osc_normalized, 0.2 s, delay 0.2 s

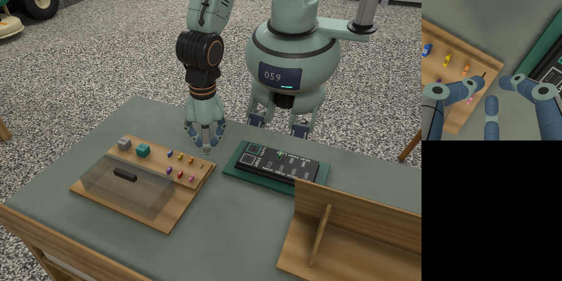R 480 -65 835, 0 1 -100, 2 100 1, 22, tips 0 -19 146, 17 9 147, -17 9 147. Base. Camera 1005 218 1354, -68 -35 -65, -43 90 -4

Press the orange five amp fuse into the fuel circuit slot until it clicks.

[0.024, -0.050, -0.066, 0.000, 0.000, 0.000, 0.70, 0.000, 0.000, 0.000, 0.000, 0.000, 0.000, 0.000, 0.000, 0.000, 0.000, 0.000, 0.000]
